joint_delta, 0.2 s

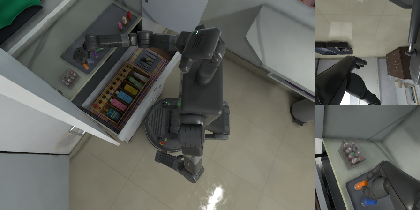R joints 63 22 -42 62 38 -65 14, 690 -202 798, 0 0 -100, 99 16 0, 2, tips 15 33 124, 16 57 126, 7 44 70, -9 40 62, -21 40 56. L joints -15 29 -29 70 38 -115 42, -105 310 556, -92 -21 34, 40 -45 80, 96, tips 15 12 123, 21 -106 124, 4 -106 125, -13 -107 122, -28 -104 102. Torso joints 231. Base. Camera 221 334 1815, -4 -30 -95, -99 -11 7

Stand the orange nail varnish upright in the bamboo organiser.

R492494473568476465571498t502518494i503482493m500500497r500500497l500500499 L499500500501500500500500
